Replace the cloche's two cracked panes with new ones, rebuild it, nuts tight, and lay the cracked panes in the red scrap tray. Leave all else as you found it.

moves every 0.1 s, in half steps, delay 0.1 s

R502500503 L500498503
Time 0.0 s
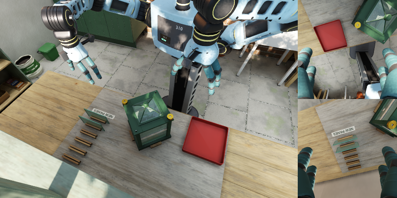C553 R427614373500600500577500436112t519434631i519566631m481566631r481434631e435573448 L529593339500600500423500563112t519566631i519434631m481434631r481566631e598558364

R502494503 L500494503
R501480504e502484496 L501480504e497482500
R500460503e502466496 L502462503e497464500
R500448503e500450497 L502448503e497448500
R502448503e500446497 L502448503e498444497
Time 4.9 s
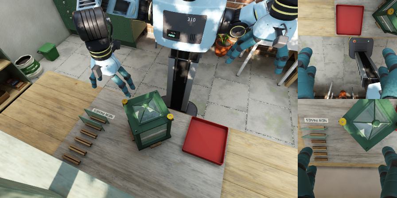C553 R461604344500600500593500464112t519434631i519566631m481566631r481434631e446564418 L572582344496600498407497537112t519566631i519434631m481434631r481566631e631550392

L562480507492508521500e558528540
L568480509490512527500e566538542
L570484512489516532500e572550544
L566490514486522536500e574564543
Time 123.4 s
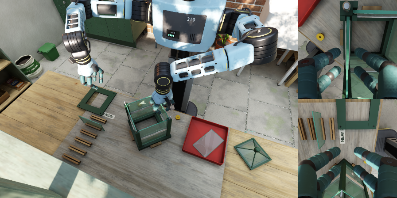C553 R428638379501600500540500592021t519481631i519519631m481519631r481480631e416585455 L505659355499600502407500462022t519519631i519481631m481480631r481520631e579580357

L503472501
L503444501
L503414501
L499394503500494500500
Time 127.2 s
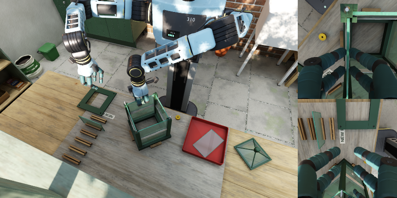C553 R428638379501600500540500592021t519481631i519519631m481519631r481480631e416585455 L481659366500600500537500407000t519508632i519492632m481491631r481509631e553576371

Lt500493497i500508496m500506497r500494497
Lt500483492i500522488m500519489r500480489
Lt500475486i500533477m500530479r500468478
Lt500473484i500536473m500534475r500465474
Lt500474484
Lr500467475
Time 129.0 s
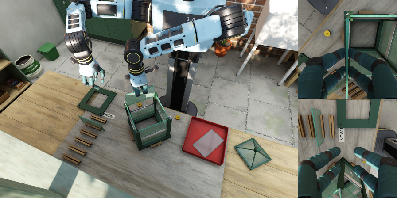C553 R432638379501600500534500594021t519481631i519519631m481519631r481480631e416584453 L480638366500600500537500407000t518506631i519494631m481494630r481506630e556567373

R641484468500446500500e525470428 L543400479500508500500
R661482466500440500500 L577428462500516500500e569460483
R670480465500436500500 L612460446500524500500
R673482463500434500500 L636492432500528500500
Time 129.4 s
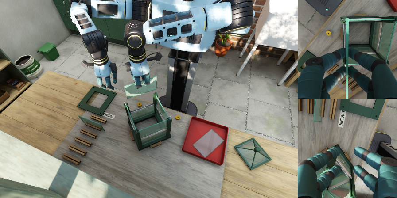C553 R453636374500600500507500600021t519481631i519519631m481519631r481480631e421579441 L487624362500600500532500405000t518506631i519494631m481494630r481506630e566560372

R670488465499434498500 L653512424500532500500
R653506468499442498500 L658524421502534499500
R625534475499452498500 L661528419501536497500
R590564484499466498500 L661528419501536497500
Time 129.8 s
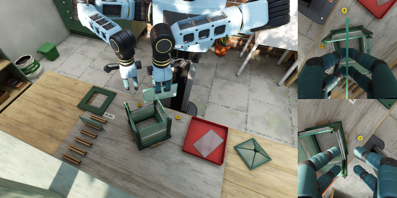C553 R477634369500600500475500597021t519481631i519519631m481519631r481480631e430577426 L509625351499600500517500401000t518506631i519494631m481494630r481506630e587560365

R555586491 L661528419499536498500e636528487
R527602498499490498500 L662530421499536498500
R510608501e506540478 L661530419499536498500t500476485i500536472
R504610502 L662530421499536498500
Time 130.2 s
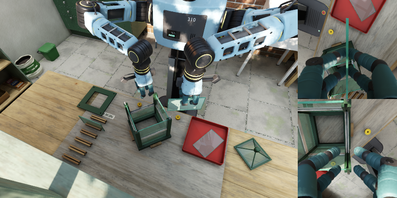C553 R486647367500600500464500593021t519481631i519519631m481519631r481480631e433582420 L534629339499600500498500400000t518506631i519494631m481494630r481506630e609565364

R502612503 L661530419499536498500
R499606503 L661530419499534498500
R500596504 L661530419499534498500
R500578504 L653528424499532498500
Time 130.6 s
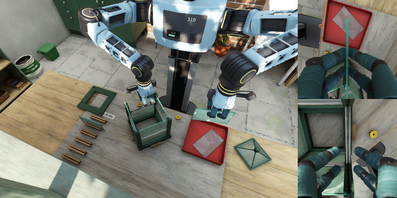C553 R487664367500600500463500593021t519481631i519519631m481519631r481480631e433589418 L558633327499600500479500402000t518506631i519494631m481494630r481506630e626573368

R500558504 L641526431499530498500
R499536503 L617522443498526497500
L590518456500520496500
L560512472498514497500
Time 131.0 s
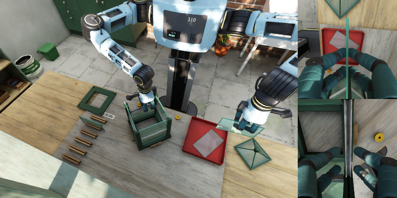C553 R487673367500600500463500593021t519481631i519519631m481519631r481480631e434593417 L579637317498600500465499406000t518506631i519494631m481494630r481506630e634579371

R498502504 L533506485
L516500495499504498500
hold
hold
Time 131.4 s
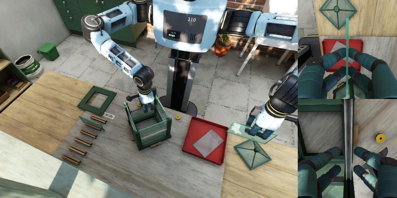C553 R487674367500600500463500593021t519481631i519519631m481519631r481480631e434593417 L585638314499600500460500408000t518506631i519494631m481494630r481506630e636580372

L499498503
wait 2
L498498504
R496500505 L496498505
L494498506
hold
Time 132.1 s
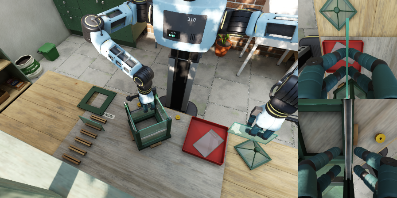C553 R487674367500600500463500593021t519481631i519519631m481519631r481480631e434593417 L585638314500600500460500408000t518506631i519494631m481494630r481506630e636580372

hold
hold
hold
Rt500505500i500496500m500496500r500506500
hold
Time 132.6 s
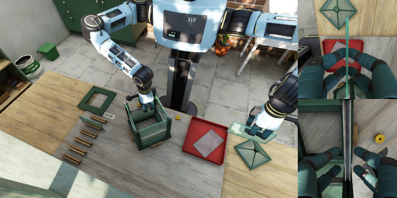C553 R486674368500600500463500593020t519482631i519518631m481518631r481481631e433593417 L584638314500600500460500408000t518506631i519494631m481494630r481506630e635580372

Rt500505500i500496500m500496500r500506500
Rt500505500i500496500m500496500r500506500
Rt500505500i500496500m500496500r500506500
Rt500505500i500496500m500496500r500506500
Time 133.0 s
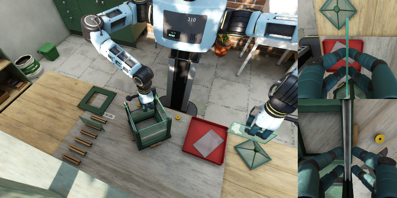C553 R486674368500600500463500593009t519488631i519514631m481514631r481488632e433593417 L584638314500600500460500408000t518506631i519494631m481494630r481506630e635580372

Ri500498500m500498500r500503500
Rt500505498i500492497m500492497r500508496
Rt500510494i500483492m500483492r500517491
Rt500515491i500476487m500476487r500524486
Rt500514492
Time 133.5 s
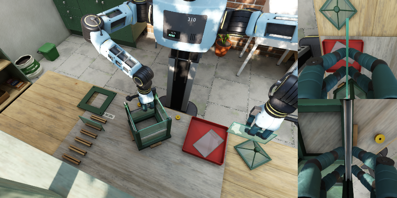C553 R486674367500600500463500593005t519491630i519512631m481512631r481491631e434593417 L584638314500600500460500408000t518506631i519494631m481494630r481506630e635580372

hold
Rt500513494r500522488
R499496503
R499490503
R499474503
R499452503
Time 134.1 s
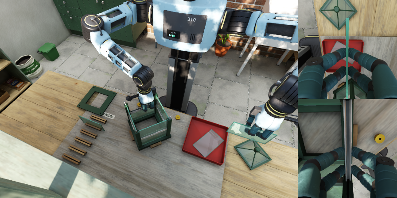C553 R486673367500600500463500593004t519491630i519512630m481512630r481491631e433592417 L584638314500600500460500408000t518506631i519494631m481494630r481506630e635580372

R499426503 Lt500477486i500537471m500533475
R499404503
R499392503e497450515 L499496503
R497386502
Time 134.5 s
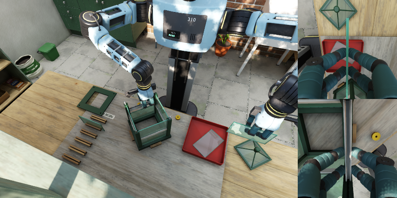C553 R486662367500600500463500593004t519491630i519512630m481512630r481491631e432587419 L584638314500600500460500408000t518506631i519494631m481494630r481506630e635580372

R498384504
R491390508
R473406518
R448440530
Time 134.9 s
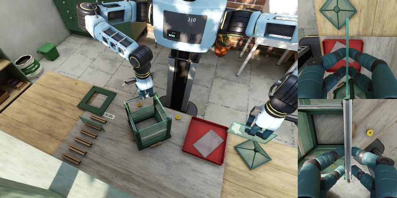C553 R486645368500600500463501593004t519491630i519512630m481512630r481491631e431580423 L584638314500600500460500408000t518506631i519494631m481494630r481506630e635580372

R421496547
R400548559
R386584567e442544590 L498498504
R383606569e446550594
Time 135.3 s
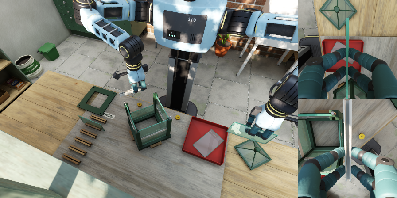C553 R474644374500600499463501593004t519491630i519512630m481512630r481491631e423583434 L584638314500600500460500408000t518506631i519494631m481494630r481506630e635580372

R385616570
R399630564
R421644551
R445656537
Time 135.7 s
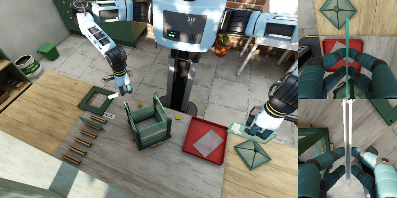C553 R457662383501600500463500593004t519491630i519512630m481512630r481491631e416591447 L584638314500600500460500408000t518506631i519494631m481494630r481506630e635580372

R469656523e500550488
R485644514
R495620507
R500594504
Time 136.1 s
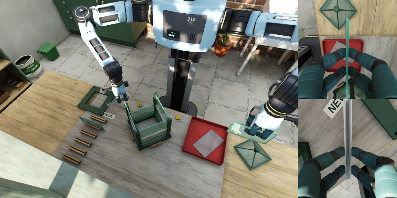C553 R451686386501600501463500593004t519491630i519512630m481512630r481491631e417599445 L584638314500600500460500408000t518506631i519494631m481494630r481506630e635580372

R502568503
R501546502
R501526502
hold
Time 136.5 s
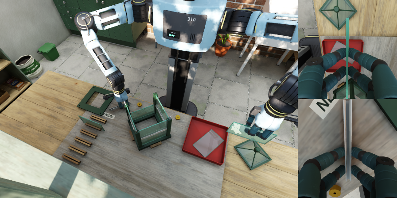C553 R451696386500600500463500593004t519491630i519512630m481512630r481491631e418602443 L584638314500600500460500408000t518506631i519494631m481494630r481506630e635580372

hold
hold
Rt500511495i500481490m500480490r500519490
R501498502t500505499i500492497m500491497r500508497
R501496502t500499500i500501500m500501500r500499500
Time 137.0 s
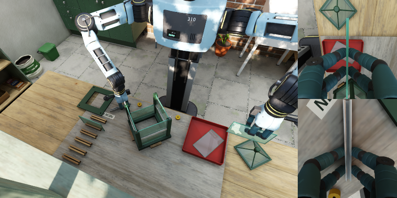C553 R451697386500600500463500593005t519491630i519512630m481512630r481491631e418602443 L584638314500600500460500408000t518506631i519494631m481494630r481506630e635580372

R500490500t500497500i500503500m500503500r500497500
R500476500t500496500i500504500m500505500r500495500
R500458500t500492500i500507500m500507500r500491500
R501430502i500506500r500492500
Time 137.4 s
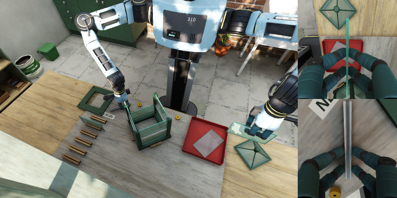C553 R451695386500600500463500593014t519486631i519516631m481517631r481486631e417601444 L584638314500600500460500408000t518506631i519494631m481494630r481506630e635580372

R503404501i500503500m500502500
R511376496r500498500e494452522
R523356489
R540348481
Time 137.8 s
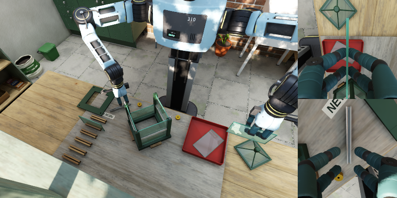C553 R452678385500600499464501593022t519481631i519519631m481519631r481481631e416595447 L584638314500600500460500408000t518506631i519494631m481494630r481506630e635580372

R555348472
R573354462
R587362454e535438429
R600372446502498499500
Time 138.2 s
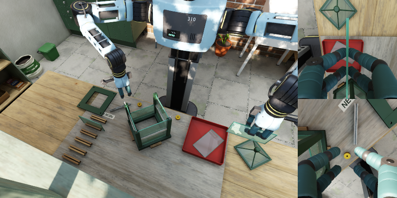C553 R462656380500600499463501593022t519481631i519519631m481519631r481481631e418587442 L584638314500600500460500408000t518506631i519494631m481494630r481506630e635580371

R608384443 Lt500477487i500537470r500466474
R612404441
R608430446
R584482458
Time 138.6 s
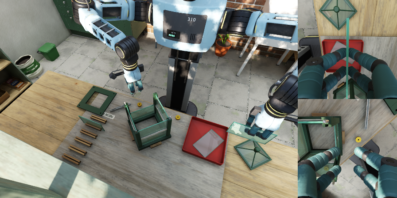C553 R478640371500600500463500593022t519481631i519519631m481519631r481481631e428579428 L584638314500600500460500408000t518506631i519494631m481494630r481506630e635580372

R558534473
R531576486
R514596496
R503604501e505538481
